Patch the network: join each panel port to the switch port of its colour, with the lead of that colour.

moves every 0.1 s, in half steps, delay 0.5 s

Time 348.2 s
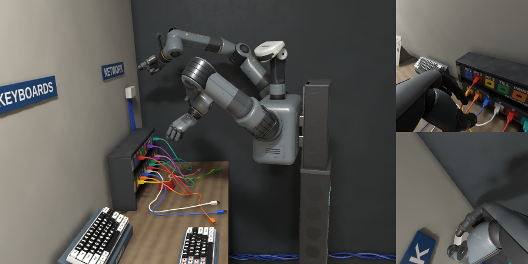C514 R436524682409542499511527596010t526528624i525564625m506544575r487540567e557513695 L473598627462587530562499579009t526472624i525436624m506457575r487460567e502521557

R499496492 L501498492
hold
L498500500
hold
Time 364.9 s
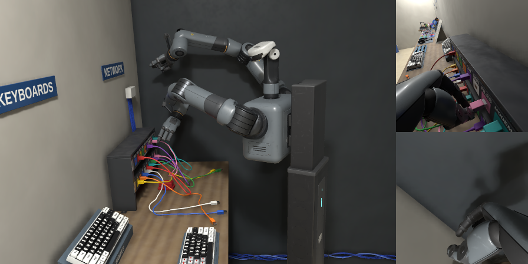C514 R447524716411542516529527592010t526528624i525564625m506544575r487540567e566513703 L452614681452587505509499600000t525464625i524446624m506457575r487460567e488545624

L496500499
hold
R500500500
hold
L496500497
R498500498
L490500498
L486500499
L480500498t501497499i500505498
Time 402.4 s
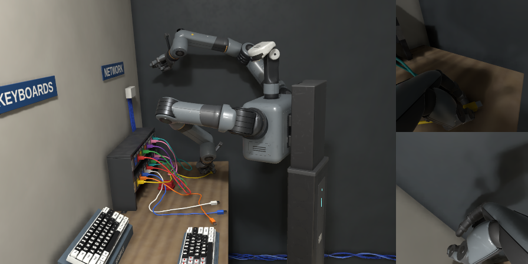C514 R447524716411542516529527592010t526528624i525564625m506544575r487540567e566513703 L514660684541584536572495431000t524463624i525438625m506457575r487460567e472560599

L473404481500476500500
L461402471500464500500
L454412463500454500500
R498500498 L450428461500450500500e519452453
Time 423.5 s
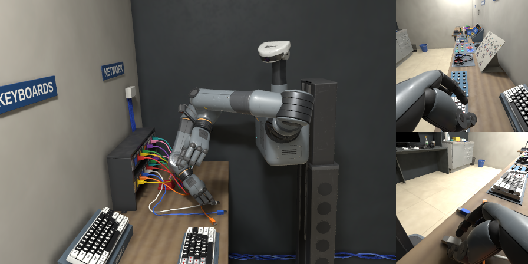C514 R511659594552584517523505403010t526528624i525564625m506544575r487540567e503567675 L487591522447584489480500598009t525471624i525435624m506457575r487460567e569543492

hold
Ri500502501
hold
R499504504
R500502502i500503501
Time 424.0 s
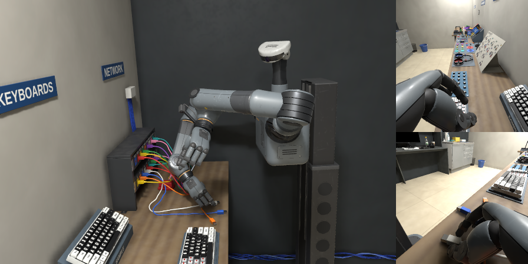C514 R511660594553583517523505403009t526528624i525564624m506544575r487540567e503569675 L488591522447584489480500598009t525471624i525435624m506457575r487460567e569543491

R500502502i500503501
hold
Ri500502501
R500502500i500501500
Rt499502500i500503500
Rt499508500i499493499
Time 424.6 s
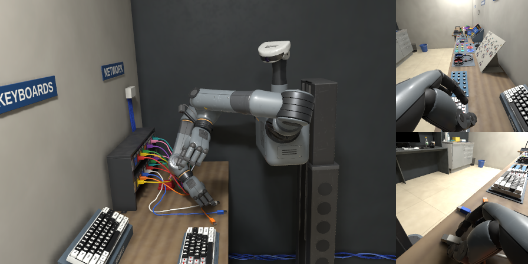C514 R511660594552583517523505403010t526528624i525564625m506544575r487540567e503568675 L488591522447584489480500598009t525471624i525435624m506457575r487460567e569543492

Rt500507500i499486496
Ri499486496
Rt500505500
Rt500510499i499492497
Rt500514497
Rt500518495
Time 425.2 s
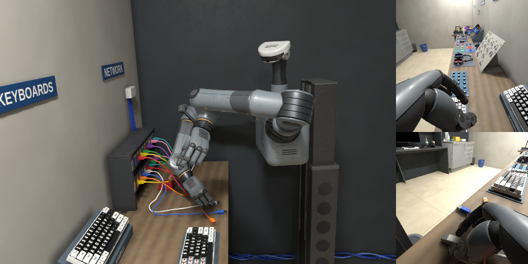C514 R511659594552584517523505403004t525533624i525562625m506544575r487540567e503568675 L488591522447584489480500598009t525471624i525435624m506457575r487460567e569543492

Rt500520493
Rt500520492
hold
hold
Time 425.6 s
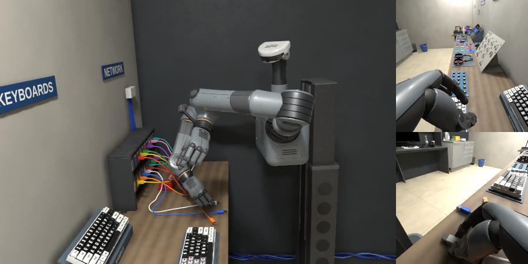C514 R511660594552584517523506403003t525532626i525558624m506544575r487540567e503568675 L488591522447584489480500598009t525471624i525435624m506457575r487460567e569543492

Rt502499500
R502500500t503498501
R506484501t504499501
R509462504500498500500t504505500
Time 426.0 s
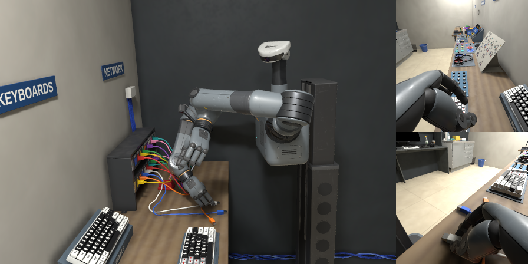C514 R511660594552584517523506403000t524536624i525562624m506544575r487540567e503568675 L488591522447584489480500598009t525471624i525435624m506457575r487460567e569543492

R513440517500484500500t502512498
R514428533500468500500t500517496
R511430543500456500500
R504440547500450498500t497505498
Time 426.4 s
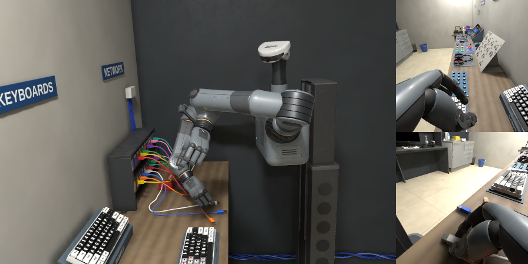C514 R511659594552584517523506403004t525531625i524558623m506544575r487540567e503568675 L487591522447584489480500598009t525471624i525435624m506457575r487460567e569543492

R499450553500448498500t496506497
R494454556500446498500t495509495
R490460555500446498500t497513493
R488464555500448498500t500517493
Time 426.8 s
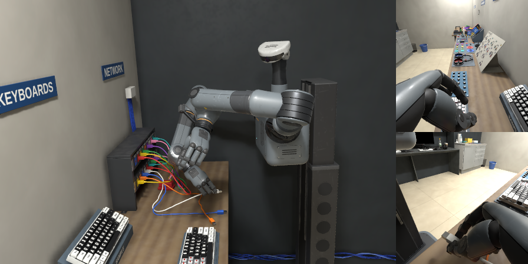C514 R514647599548584525538505408002t527533626i525559624m506544575r487540567e504560677 L488591522447584489479500598009t525471624i525435624m506457575r487460567e569543492

R486466556500448498500t505519494
R482468558500448498500
R478470557502448498500
R476470557502446498500e508472489
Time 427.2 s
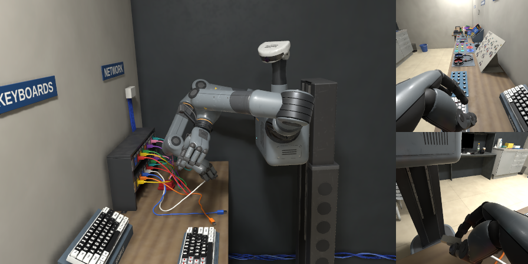C514 R512636611536584541570505429002t521532624i525558624m506544575r487540567e505552676 L487591522447584489480500598009t525471624i525435624m506457575r487460567e569543492

R474472556500446498500e509472494
R471474558500448498500e510474500
R467476557502448500500
R464478554502448500500
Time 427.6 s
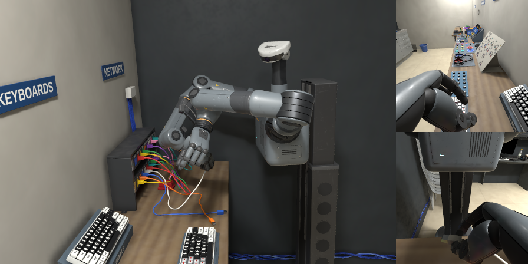C514 R508629624519584551592504460000t523537623i525562625m506544575r487540567e507548675 L487591522447584489480500598009t525471624i525435624m506457575r487460567e569543492

R462480554502448498500
R460478554502446498500
R458480551502446498500
R457480549502448500500
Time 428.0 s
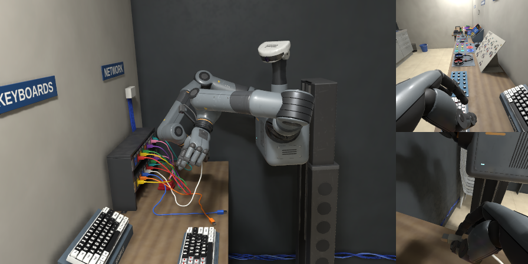C514 R501623636499584554600503498000t524537623i525563625m506544575r487540567e509542674 L488591522447584489480500598009t525471624i525435624m506457575r487460567e569543492

R453482548502448500500
R451484548502448500500
R447486545502446498500e524474525
R446486543502446498500e526474527
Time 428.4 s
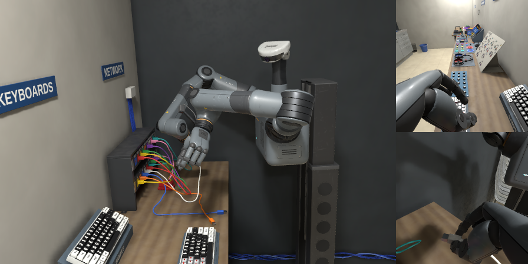C514 R494619646482584551595502531000t524537623i525563625m506544575r487540567e512537677 L487591522447584489480500598009t525471624i525435624m506457575r487460567e569543492

R442486538502448500500e525478531
R438488538502448500500
R433492533502448500500
R430494530502448500500
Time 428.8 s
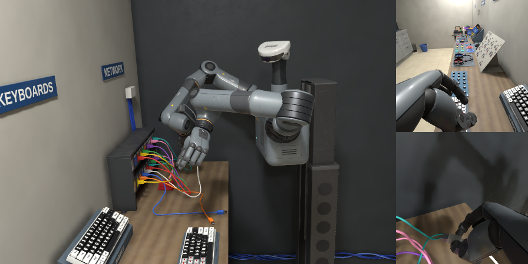C514 R482615657462584539574501568000t524537623i525563625m506544575r487540567e516531682 L487591522447584489480500598009t525471624i525435624m506457575r487460567e569543492

R435498523500460500500
R443500514500474500500
R462502507502486500500
hold
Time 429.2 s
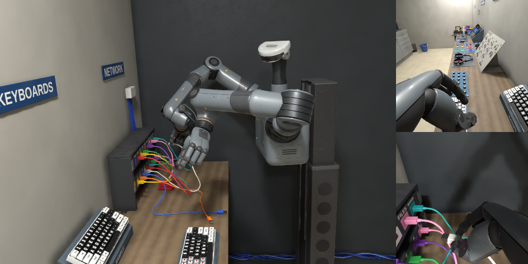C514 R468613665450584523542500591000t524537623i525563625m506544575r487540567e521527688 L488591522447584489480500598009t525471624i525435624m506457575r487460567e569543492

hold
hold
hold
hold
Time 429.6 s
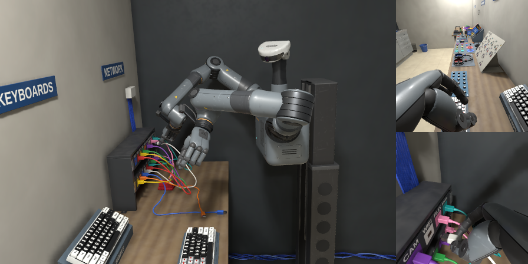C514 R455613668447584510518500598000t524537623i525563625m506544575r487540567e523527694 L488591522447584489480500598009t525471624i525435624m506457575r487460567e569543492

R492498499504502499500
R484498499509506497500
R480498498509508497500
R482498497509508497500
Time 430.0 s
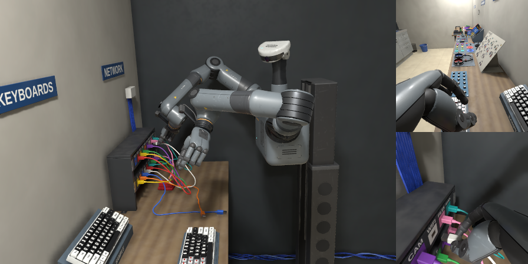C514 R454613668446584510517499599000t524537623i525563625m506544575r487540567e523527694 L488591522447584489480500598009t525471624i525435624m506457575r487460567e569543492

R486498498506504499500
R490500500
R491500503
R491500503
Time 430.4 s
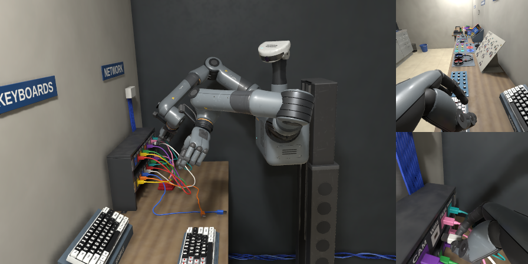C514 R452613668448584514520495598000t524537623i525563625m506544575r487540567e522528692 L488591522447584489480500598009t525471624i525435624m506457575r487460567e569543492

R489498502
R488498500
hold
hold
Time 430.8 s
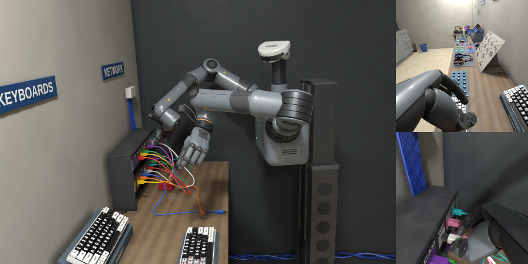C514 R449612668449584519522492597000t524537623i525563625m506544575r487540567e519529688 L487591522447584489480500598009t525471624i525435624m506457575r487460567e569543492

hold
R490502500
R487502502
hold
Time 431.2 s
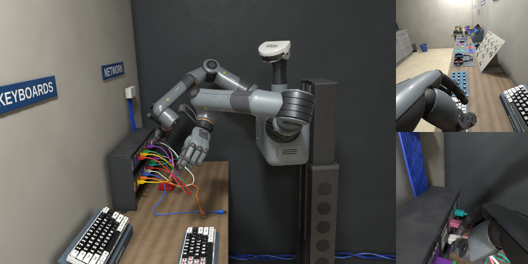C514 R448612669449584519523492597000t523538623i525563625m506544575r487540567e518530687 L488591522447584489480500598009t525471624i525435624m506457575r487460567e569543492

R492500501
hold
hold
Rt505493500i500499500
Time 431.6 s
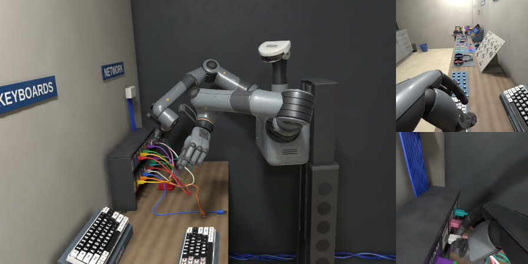C514 R447612669449584519523492597000t523538623i525563625m506544575r487540567e518530687 L488591522447584489480500598009t525471624i525435624m506457575r487460567e569543492

Rt508489500
Rt510487499i500499500
Rt504494500
Rt497503500i500498499
Rt492510501i500497499
Rt494508501
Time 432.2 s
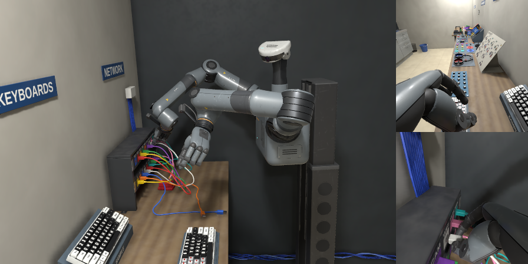C514 R447612669449584519523492597000t523538622i525563625m506544575r487540567e518530687 L488591522447584489480500598009t525471624i525435624m506457575r487460567e569543492

Rt498503500i500496498
Rt501500500i500496499
Rt503498499
hold
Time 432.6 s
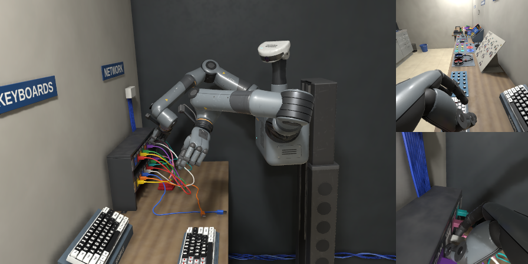C514 R446612669449584519522492597010t530528622i525564625m506544575r487540567e518530687 L488591522447584489479500598009t525471624i525435624m506457575r487460567e569543492

Ri500497500
Rt499500500i500498500
R506500501498496500500i500499500
R512502502496492501500
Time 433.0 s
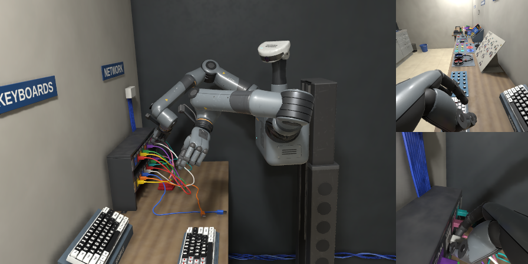C514 R446613669449584519522492597003t525534623i525563624m506544575r487540567e518531687 L487591522447584489479500598009t525471624i525435624m506457575r487460567e569543492

R517504505494490501500i500500499
R519504506494488501500t500501500
R519502506494488501500i500501500
R517502505493488503500t499503500
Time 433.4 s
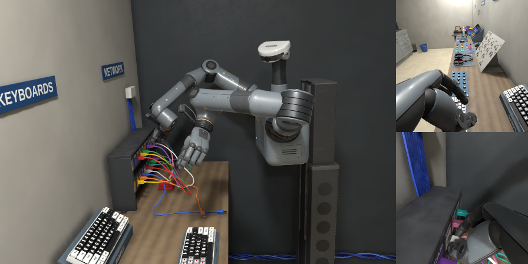C514 R446613669449584519522492597004t527533622i525562625m506544575r487540567e518530687 L487591522447584489480500598009t525471624i525435624m506457575r487460567e569543492

R511502504t499504500
R506502503498498500500t499504500
Rt500503500
Rt501501500
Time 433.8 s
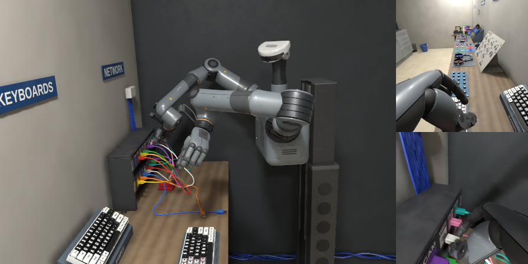C514 R449613669447584513517495599004t526532623i525562624m506544575r487540567e521529692 L487591522447584489479500598009t525471624i525435624m506457575r487460567e569543492

R500500500500500500500t502499500
R500500498t502496499
R499500494t502495499e498496489
R499502494
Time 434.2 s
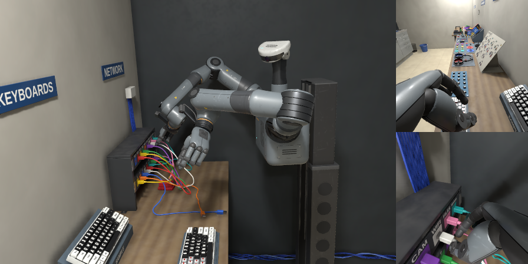C514 R452613670446584506510499600002t525535623i525563625m506544575r487540567e524528696 L488591522447584489480500598009t525471624i525435624m506457575r487460567e569543492

R499500496t499497501
Ri500501500
Rt498498502
hold
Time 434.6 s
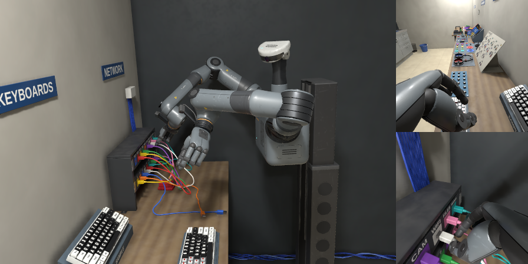C514 R452614670446584506510499600003t526534623i525563625m506544575r487540567e524528696 L488591522447584489480500598009t525471624i525435624m506457575r487460567e569543492

Rt499510500i499488498
Ri499488498
Ri499489497
Rt500505499i499487495
